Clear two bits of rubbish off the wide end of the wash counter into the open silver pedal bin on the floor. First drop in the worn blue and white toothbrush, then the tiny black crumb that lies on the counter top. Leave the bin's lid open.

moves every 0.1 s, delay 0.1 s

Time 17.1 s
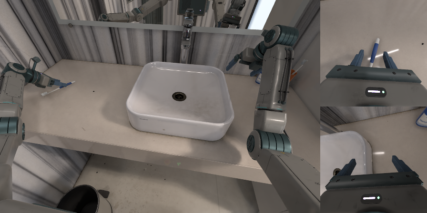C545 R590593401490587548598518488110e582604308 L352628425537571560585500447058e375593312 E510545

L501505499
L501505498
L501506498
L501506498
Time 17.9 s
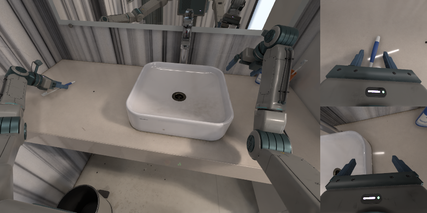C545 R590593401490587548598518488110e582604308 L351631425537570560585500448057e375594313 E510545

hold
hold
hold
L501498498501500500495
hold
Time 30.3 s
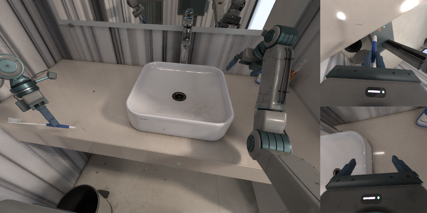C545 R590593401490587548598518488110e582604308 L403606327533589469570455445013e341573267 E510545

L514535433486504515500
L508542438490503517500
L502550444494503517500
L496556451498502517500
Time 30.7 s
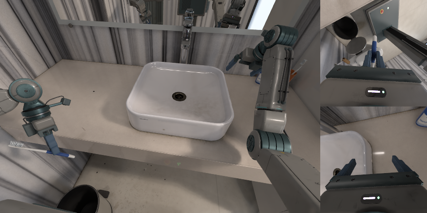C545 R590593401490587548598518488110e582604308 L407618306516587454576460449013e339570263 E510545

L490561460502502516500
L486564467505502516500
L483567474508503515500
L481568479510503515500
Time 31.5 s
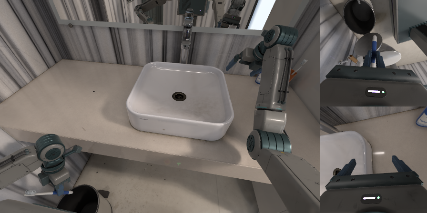C545 R590593401490587548598518488110e582604308 L398661289484593466581493442013e347599242 E510545

L476571498511505512500
L476571501510506512500
L477570503509506511500
L478571505508507511500
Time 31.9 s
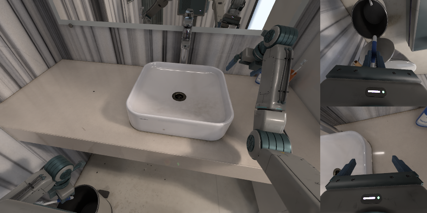C545 R590593401490587548598518488110e582604308 L390685289470593478578510438013e361619224 E510545

L479571507507508511500
L480570509506508510500
L482566510505508509500
L484561511503508508500
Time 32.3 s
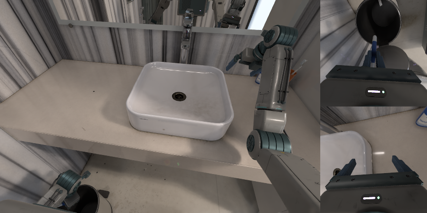C545 R590593401490587548598518488110e582604308 L383708291459590487571523434013e378632215 E510545

L488553510502507507500
L491543509501506506500
L494532508500505505500
L496522505
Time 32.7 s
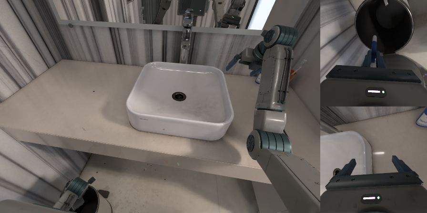C545 R590593401490587548598518488110e582604308 L379725293451587491564529429013e390641216 E510545

L498512504500502502500
hold
hold
hold
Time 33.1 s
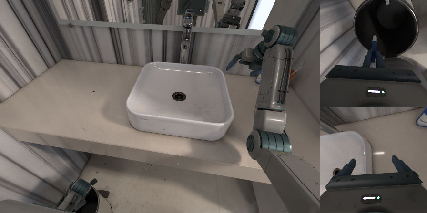C545 R590593401490587548598518488110e582604308 L378729295449585492562531428013e395643218 E510545

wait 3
L499499501
L498499501
hold
hold
L500499500
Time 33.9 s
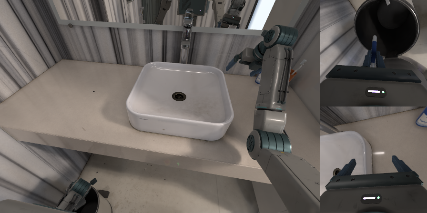C545 R590593401490587548598518488110e582604308 L378730295449585492562531428013e394643218 E510545

hold
hold
L500499500500500500529
hold
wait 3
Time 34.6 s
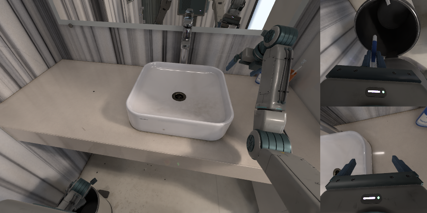C545 R590593401490587548598518488110e582604308 L377730295449585492562531428027e394644219 E510545

hold
L500494499501500500500
L500484499502500499500
L500470500504499498500
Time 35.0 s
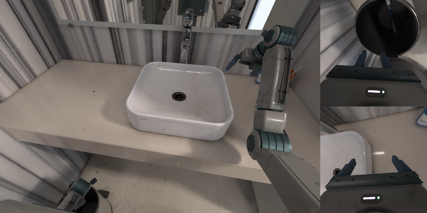C545 R590593401490587548598518488110e582604308 L377729295449585493562531428042e394643218 E510545

L500456501506498498500
L501444501506498498500
L502435501507497498500
L504430502506497499500
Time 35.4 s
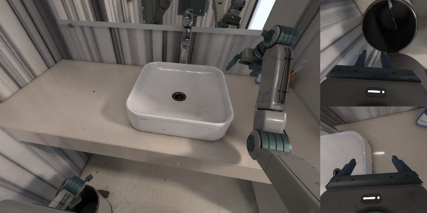C545 R590593401490587548598518488110e582604308 L378715296451587497564534431042e386638215 E510545

L505427503506497500500
L506426504505498500500
L507425504504498500500
L508426506504498501500
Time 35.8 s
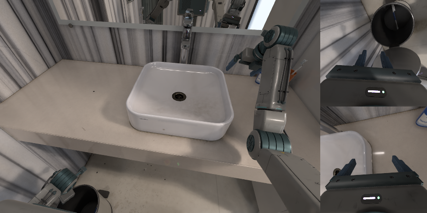C545 R590593401490587548598518488110e582604308 L379692297451587502566538435042e371626215 E510545

L509426507
L509426510503499501500
L510426512
L511427515502500500500
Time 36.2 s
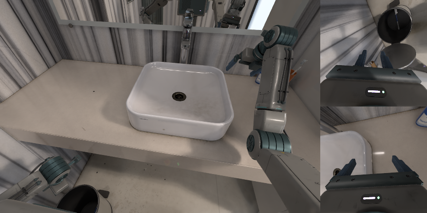C545 R590593401490587548598518488110e582604308 L382668300451587504567541438042e356612225 E510545

L512429518502500499500
L513430522502501498500
L513432526502501497500
L514434531502502495500
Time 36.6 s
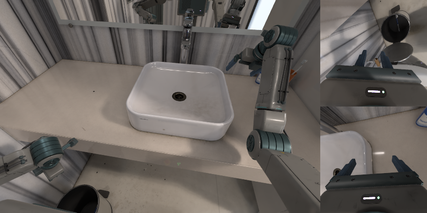C545 R590593401490587548598518488110e582604308 L386646306452587507567541438042e343592244 E510545

L514438537502503493500
L514443544503504490500
L513449551504506487500
L513456557506507484500
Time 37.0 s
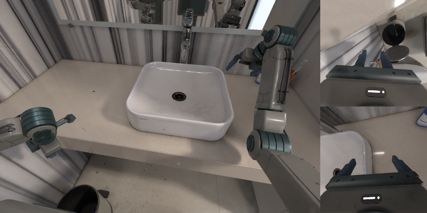C545 R590593401490587548598518488110e582604308 L390627319460591510568537437042e340576258 E510545

L512463563507508482500
L512470567508509480500
L512476570508510479500
L511483571508511478500
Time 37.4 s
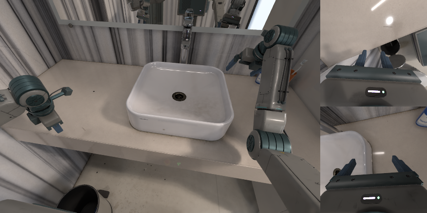C545 R590593401490587548598518488110e582604308 L394615339480596519569528433042e343582265 E510545

L511489570508511478500
L510494570509511478500
L509498569509511478500
L509502569509511478500
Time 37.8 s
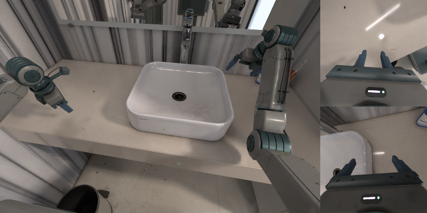C545 R590593401490587548598518488110e582604308 L397611362506596528566517427042e351596275 E510545

L508507569509511478500
L508512569509511479500
L507517569509511479500
L507520567508511480500
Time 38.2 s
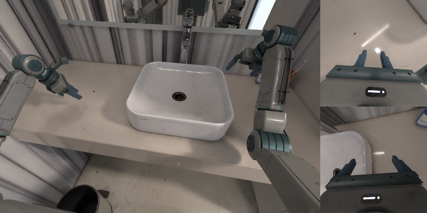C545 R590593401490587548598518488110e582604308 L399613384533588534560508420042e362606286 E510545

L507523562507511481500
L506524554506510484500
L505524545505508487500
L504521534504506490500
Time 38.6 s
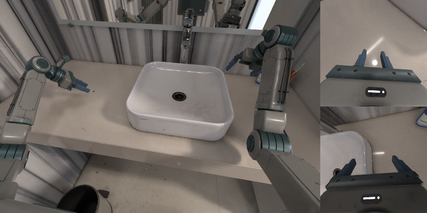C545 R590593401490587548598518488110e582604308 L400620404555577534551502414042e375611299 E510545

L504517524502505493500
L503513515501503495500
hold
hold
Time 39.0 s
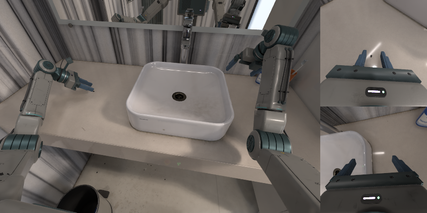C545 R590593401490587548598518488110e582604308 L401625412563571533546500411042e382610307 E510545

L501500500
hold
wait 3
L501498498
L502498498
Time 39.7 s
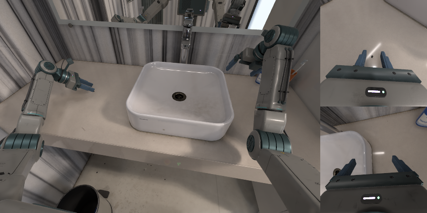C545 R590593401490587548598518488110e582604308 L401626412563570533546500411042e383610308 E510545

hold
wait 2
L500504500500501501500
L500509501501501501497
L500512501
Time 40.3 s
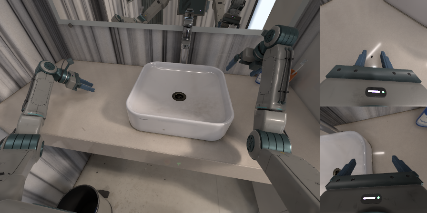C545 R590593401490587548598518488110e582604308 L401626412563570533546500411042e383610308 E510545

L500511501
L500508500
L500504500
L501502499500500500497
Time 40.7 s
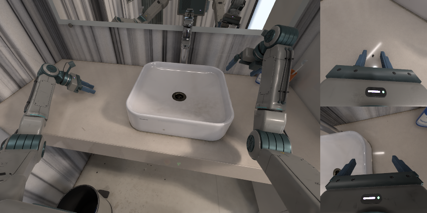C545 R590593401490587548598518488110e582604308 L401630413563571533546501411039e384611308 E510545

hold
L501499499500500500497
hold
L500499499500500500497
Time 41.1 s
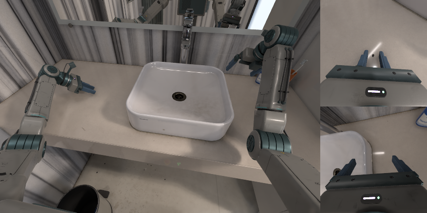C545 R590593401490587548598518488110e582604308 L401631413563571533546500411033e384611308 E510545

hold
L500499499500500501497
hold
L501499499500500501497
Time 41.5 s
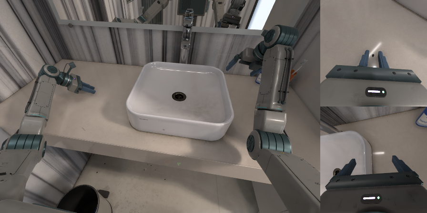C545 R590593401490587548598518488110e582604308 L401631413563571532546500411027e384611308 E510545

L501499499500500500500
L501499499500500500497
hold
L500499499500500500497
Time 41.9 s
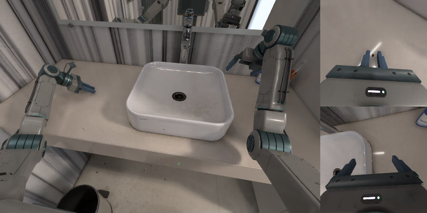C545 R590593401490587548598518488110e582604308 L401631413563571532545500411021e384611308 E510545

hold
L500499500500500500497
hold
L501499499500500500497
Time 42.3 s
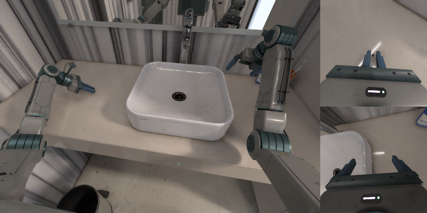C545 R590593401490587548598518488110e582604308 L401631413563571532545500411015e384611308 E510545

L501499499
L501499499500500500497
hold
L501499499500500500497
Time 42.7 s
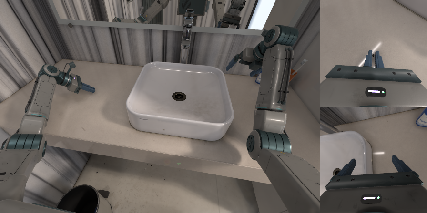C545 R590593401490587548598518488110e582604308 L401631413563571532545500411008e384611308 E510545

hold
L501499499500500501497
L501498499
L501493499
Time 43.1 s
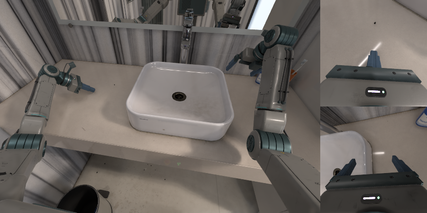C545 R590593401490587548598518488110e582604308 L401631413563571532545500411000e384611308 E510545

L501487499
L501479499501500500500
L501474498
L501476498
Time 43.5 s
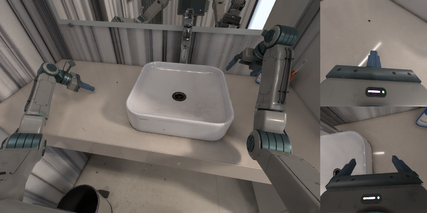C545 R590593401490587548598518488110e582604308 L401629413563571532545500411000e384610308 E510545

L501481499
L501488499
hold
hold
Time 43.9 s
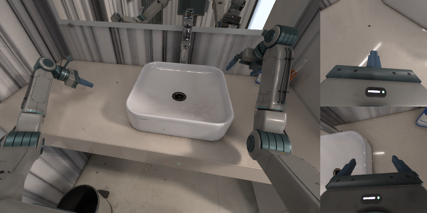C545 R590593401490587548598518488110e582604308 L401623413563571533546501411000e383608309 E510545

hold
hold
L501498499500500500540
L501498499500500500540
L501498499500500500540
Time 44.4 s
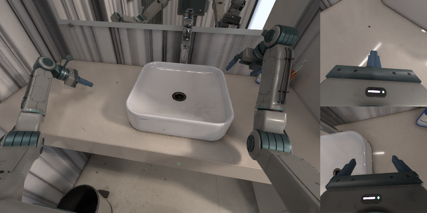C545 R590593401490587548598518488110e582604308 L401622413563571532545501411000e383608309 E510545

L500498499500500500540
L500498499500500500534
hold
hold
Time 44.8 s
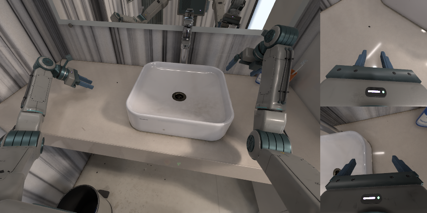C545 R590593401490587548598518488110e582604308 L401622413563571532545500411042e383608310 E510545

hold
L508499504
L516500510
L526502517
L533503523
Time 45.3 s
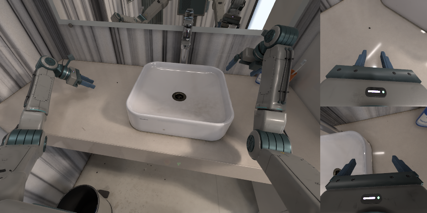C545 R590593401490587548598518488110e582604308 L404622415563571532545500411042e385608311 E510545

L540503528
L543503530500499500500
L542503530
L539503528
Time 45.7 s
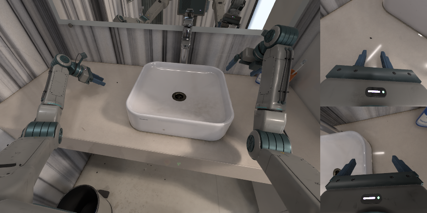C545 R590593401490587548598518488110e582604308 L416624424563571532546500411042e395607318 E510545

L534502524
L528502519
L521501514
L515500509
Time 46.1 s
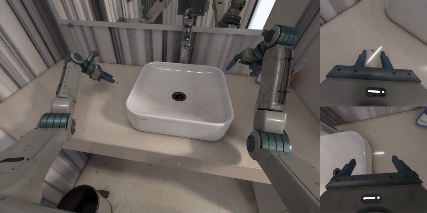C545 R590593400490587548598518488110e582604307 L426625432563571533546500411042e405603326 E510545

L509499505
hold
hold
hold
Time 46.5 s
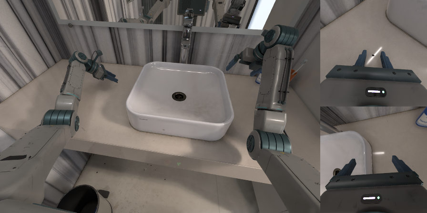C545 R590593400490587548598518488110e582604307 L429626435563571533546500411042e409601328 E510545

hold
L502504499
L504510500500500500497
L504513500
L504512500
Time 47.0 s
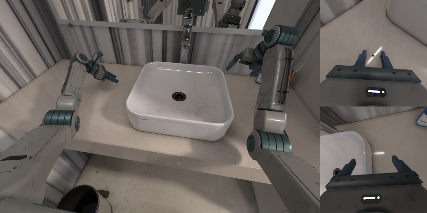C545 R590593400490587548598518488110e582604308 L430628435563571533546500411042e409602328 E510545

L502508500
L501505499
L501502499500500500497
hold
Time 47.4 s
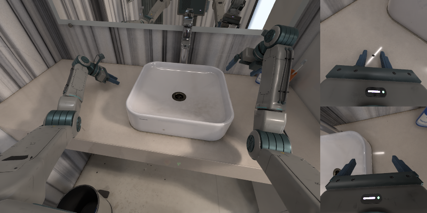C545 R590593400490587548598518488110e582604307 L430631435563571533546500411036e410602328 E510545

L501499499500500500497
hold
L500499499500500500497
hold
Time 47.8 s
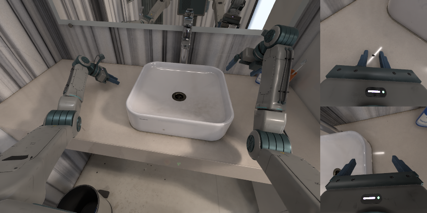C545 R590593401490587548598518488110e582604308 L430631435563571533546500411030e410602328 E510545

L500499498500500500497
hold
L501499498500500500497
hold
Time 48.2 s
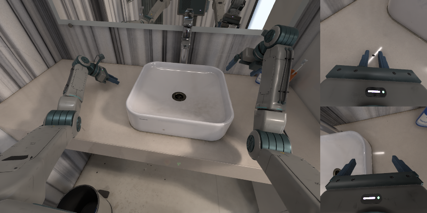C545 R590593400490587548598518488110e582604308 L430631435563571533546500411024e410602328 E510545

L501499499500500500497
hold
L501499499500500500497
hold
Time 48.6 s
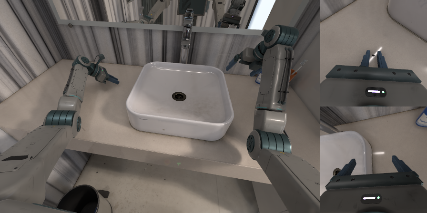C545 R590593401490587548598518488110e582604308 L430631435563571533546500411018e410602328 E510545

L501499499500500500497
hold
L501499498500500500497
hold
